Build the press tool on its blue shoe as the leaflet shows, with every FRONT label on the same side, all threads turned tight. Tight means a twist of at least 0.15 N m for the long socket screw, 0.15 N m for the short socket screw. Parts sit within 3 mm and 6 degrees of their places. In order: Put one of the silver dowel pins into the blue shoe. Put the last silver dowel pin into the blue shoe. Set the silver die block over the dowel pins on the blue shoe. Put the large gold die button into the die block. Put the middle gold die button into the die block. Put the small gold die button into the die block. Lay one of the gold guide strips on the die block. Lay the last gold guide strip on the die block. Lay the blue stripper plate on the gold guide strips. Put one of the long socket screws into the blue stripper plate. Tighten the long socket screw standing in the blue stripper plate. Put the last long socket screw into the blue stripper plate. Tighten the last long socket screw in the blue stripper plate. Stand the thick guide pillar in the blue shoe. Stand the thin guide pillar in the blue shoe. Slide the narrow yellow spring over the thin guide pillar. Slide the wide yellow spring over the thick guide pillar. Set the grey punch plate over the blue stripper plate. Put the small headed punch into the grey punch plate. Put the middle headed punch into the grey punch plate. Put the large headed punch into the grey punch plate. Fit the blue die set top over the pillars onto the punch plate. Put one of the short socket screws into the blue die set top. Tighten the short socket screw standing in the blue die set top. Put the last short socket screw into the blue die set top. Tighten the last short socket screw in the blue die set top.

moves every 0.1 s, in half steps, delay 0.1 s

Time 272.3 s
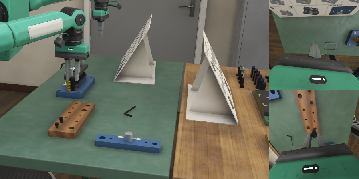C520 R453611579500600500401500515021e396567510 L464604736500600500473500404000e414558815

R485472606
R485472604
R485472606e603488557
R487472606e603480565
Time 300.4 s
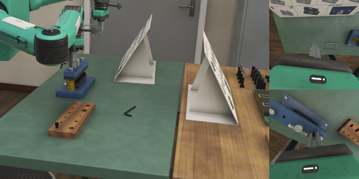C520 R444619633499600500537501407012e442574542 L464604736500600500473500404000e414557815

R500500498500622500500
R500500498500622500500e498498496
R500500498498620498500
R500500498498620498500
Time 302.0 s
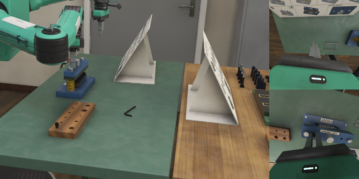C520 R444619634499600500501500600012e442573542 L464604736500600500473500404000e414558815

R498498498498620498500
R498498498498620498500
R500498498498618498500e502494502
R500498498500606500500
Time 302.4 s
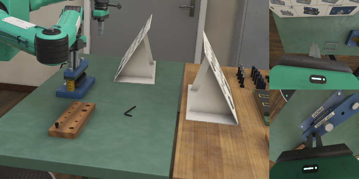C520 R444619633499600500577501563012e442574542 L464604736500600500473500404000e414557815

R498498498500588500500
R498498498500554500500
R500498498498520500510
R500498498498502500506
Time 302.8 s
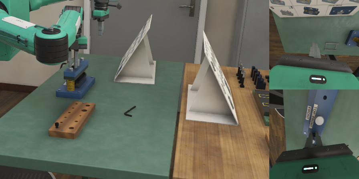C520 R444619633499600500597501526013e442573542 L464604736500600500473500404000e414557815

hold
hold
R496496500
R496484500500490500500
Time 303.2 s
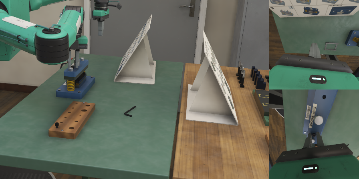C520 R444619633499600499596501526018e442573542 L464604736500600500473500404000e414557815

R498474498502474500500
R498480498502438500500
R498492500500402500500e502494500
R498498500500384500500
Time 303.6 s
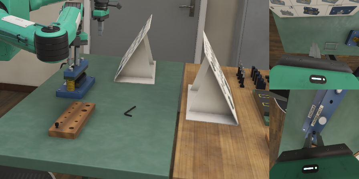C520 R444615633499600500577501564018e442572542 L464604736500600500473500404000e413557815

R498500500500380500500
R498500500500380500500
R498498500500378500500
R498498498502378500500
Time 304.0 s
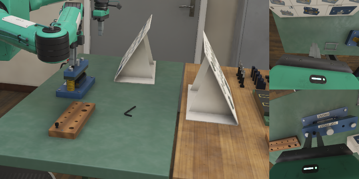C520 R444615633499600499499501600018e442573542 L464604736500600500473500404000e413557815

R498500498502380500500e496502496
R498500498500380500500
R498498500500380500500
R498498500500380500500
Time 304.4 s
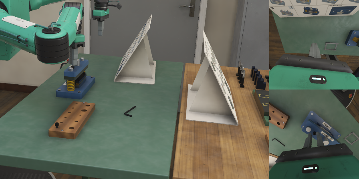C520 R444615633499600500422500563018e442573542 L464604736500600500473500404000e413557815

R498498500500380500500
R498498500500380500500e500500498
R498498500500378502500
R498500498500378502500
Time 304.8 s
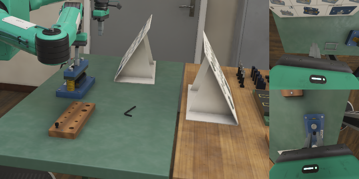C520 R444615633500600500402499479018e442574542 L464604736500600500473500404000e413557815

R496500500502380500500
R498498500502380500500
R498498498500380500500e500500500
R498498498500380500500
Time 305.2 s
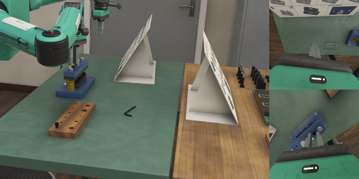C520 R444615633499600500454500411018e442575542 L464604736500600500473500404000e413557815

R498498500500380500500
R498498500500380500500
R498500500500380500500e502502504
R498500498500378500500
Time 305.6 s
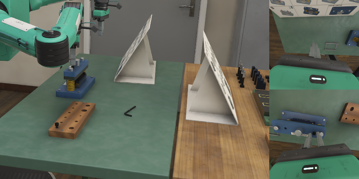C520 R444615633499600500539501408018e442576542 L464604736500600500473500404000e414558815

R498500498500386500500
R498512500500418500500
R498524500500456500500
R498518498500482500500
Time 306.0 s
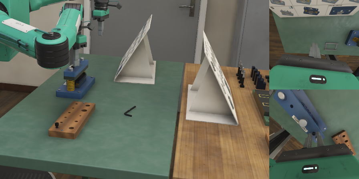C520 R444618633499600500585501447018e442578542 L464604736500600500473500404000e414558815

R498506498
hold
hold
R498498500500500500482
hold
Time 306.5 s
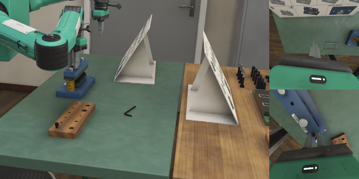C520 R444619633499600500586501449017e442578542 L464604736500600500473500404000e414558815

hold
hold
R500498498500520500500
R500500498500554500500e498494498
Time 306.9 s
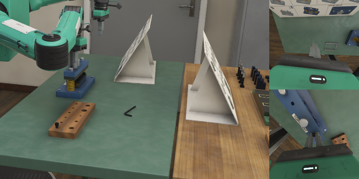C520 R444619633499600500583501445012e442579542 L464604736500600500473500404000e414558815

R498500498500586500500
R498500498500606500500
R500500498500618500500
R500500498500622500500
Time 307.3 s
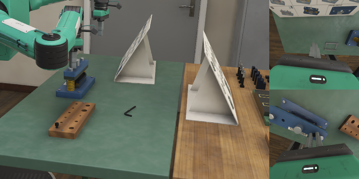C520 R444619633499600500527501404012e441578542 L464604736500600500473500404000e414557815

R500500498498622500500
R500500498498620500500e502496500
R500500498500620498500
R500500498498622498500
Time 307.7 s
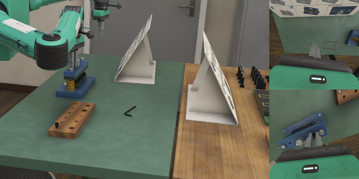C520 R444619634499600501443500418012e442578542 L464604736500600500473500404000e414557815

R500500498498622498500
R500500498500622498500
R500500498500622498500e500498500
R500500496500622500500
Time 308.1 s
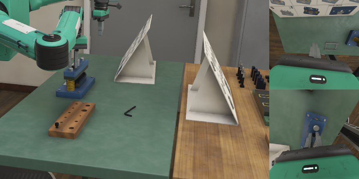C520 R444619634499600500400499493012e442578542 L464604736500600500473500404000e414557815

R500500496500620500500
R498500496498620498500
R498500496498622498500
R498500498498622500500e502496500
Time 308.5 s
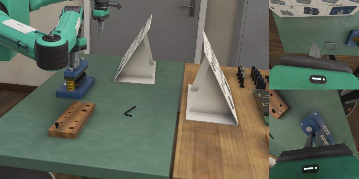C520 R444619634499600500431499572012e442579542 L464604736500600500473500404000e414558815

R498500498498620500500
R498500498498620500500
R498500498498620498500
R498500498498620498500
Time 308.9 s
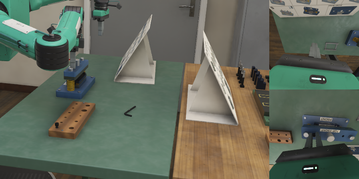C520 R444619633499600500512500599012e442579542 L464604736500600500473500404000e414557815

R498500498500620500500
R498500498500620500500e498498496
R498500498498612500500
R498500498498600500500
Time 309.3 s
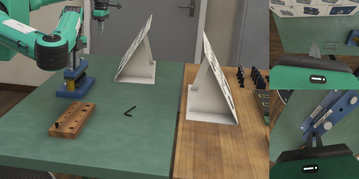C520 R444619633499600500583501556012e442578542 L464604736500600500473500404000e414557815

R498500498500572500500
R498500498500534500500
R498500498500510500510
R498500498500500500506
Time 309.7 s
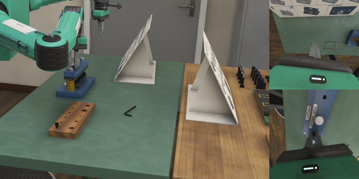C520 R444619633499600500597501526018e442579542 L464604736500600500473500404000e413557815

hold
R498498500
R498490500500496500500
R498476500500486500500
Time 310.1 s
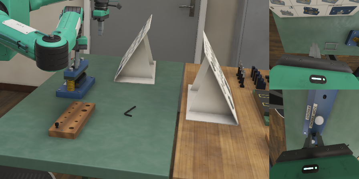C520 R444619633499600500596501527018e442579542 L464604736500600500473500404000e414557815

R498476500500456500500
R498486500500416500500
R498496500500390500500
R498498498500382500500e500498498
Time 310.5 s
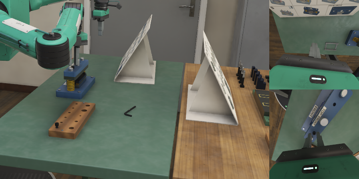C520 R444615633499600500569501572018e442578543 L464604736500600500473500404000e414557815

R498498498500380500500
R498498500502380500500
R498500500502380500500
R498500498500380500500
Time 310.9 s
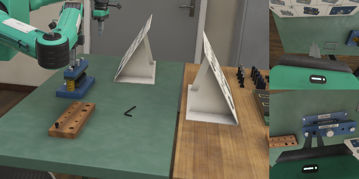C520 R444615633499600500488500599018e442578543 L464604736500600500473500404000e413557815

R498498498500380500500
R498498500500378500500e500498498
R498498500500378500500
R498498500500380500500
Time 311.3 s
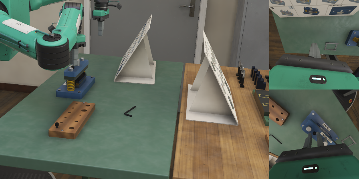C520 R444615633500600500415500553018e442578543 L464604736500600500473500404000e414557815

R498500500502380500500
R498500498502380500500
R498498498500380500500
R498498500500380500500e502496504
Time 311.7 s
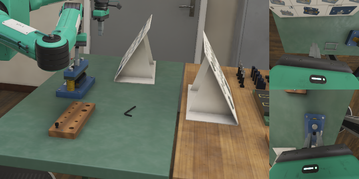C520 R444615633500600500405500469018e442579543 L464604736500600500473500404000e413557815

R498498500500380500500
R498498500500380500500e500488498
R498498500500378500500e500472496
R498500498500378502500
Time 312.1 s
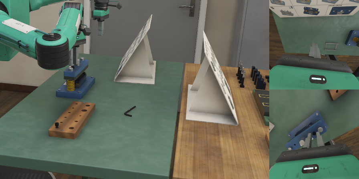C520 R444615633500600500464500407018e442576542 L464604736500600500473500404000e413557815

R498500498500380502500
R498498500500380500500e500500498
R498498500500380500500
R498498498500380500500
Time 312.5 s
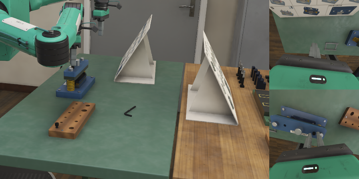C520 R444615633499600500549500413018e442575542 L464604736500600500473500404000e414557815

R498508498500400500500
R498520500500438500500
R496522500500472500500
R498512500500490500500
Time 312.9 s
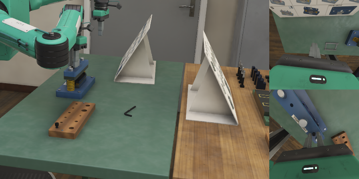C520 R444619633499600500585501448018e442578542 L464604736500600500473500404000e413557815

hold
hold
hold
R498498498500500500482
hold
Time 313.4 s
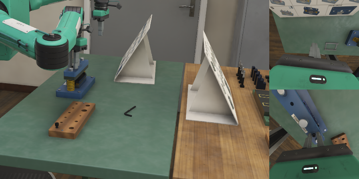C520 R444619633499600500586501449013e442578542 L464604736500600500473500404000e413557815

hold
hold
R498498498500520500500
R498498498500554500500
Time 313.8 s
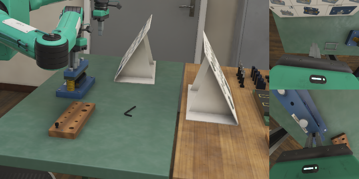C520 R444619633499600500583501445012e442578542 L464604736500600500473500404000e413557815

R498498498500584498500e500496498
R498498498500606498500
R500498498500616500500
R500498498500620500500
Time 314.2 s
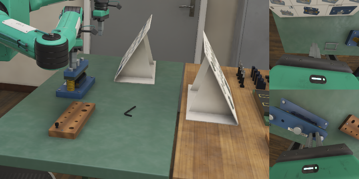C520 R444619633499600500526501403012e442578542 L464604736500600500473500404000e414558815

R498498498500620498500
R498498498498620498500e502496502
R500498498500620500500
R500498498500620500500
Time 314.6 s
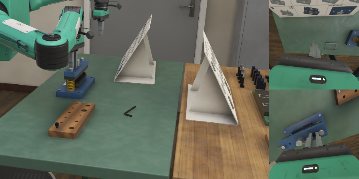C520 R444619633499600500442500419012e442578542 L464604736500600500473500404000e414557815

R500498498500620500500
R500498498498620498500
R498498498498620498500e502496500
R498498498500620498500
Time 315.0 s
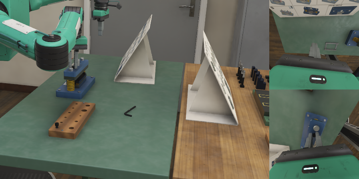C520 R444619633499600500400499493012e442578542 L464604736500600500473500404000e414557815

R500498498500620498500
R498498498500620500500
R498498498500620500500e500498500
R498498498498620498500
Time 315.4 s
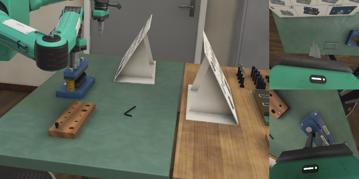C520 R444619633499600500431499572012e442579542 L464604736500600500473500404000e413557815

R498498498498620500500
R498498498498620500500
R498498498498620500500
R498498498498620498500
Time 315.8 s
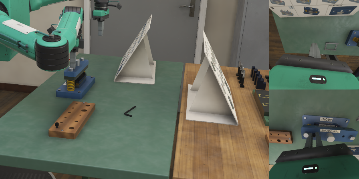C520 R444619633499600500512500599012e442579542 L464604736500600500473500404000e414558815

R498498498498620498500e502496502
R498498498500620500500
R498498498500614500500
R498498498500600500500
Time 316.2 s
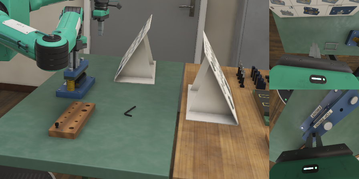C520 R444619633499600500583501555012e442579542 L464604736500600500473500404000e414558815

R498498498500572500500
R498498498500534500500
R498498498500508500510
R498498498500500500506
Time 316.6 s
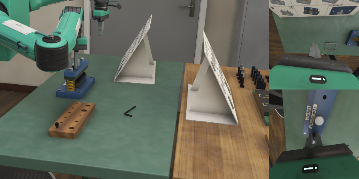C520 R444619633499600500597501526013e441580542 L464604736500600500473500404000e414558815

hold
hold
R498492500500494500500
R498478500500486500500
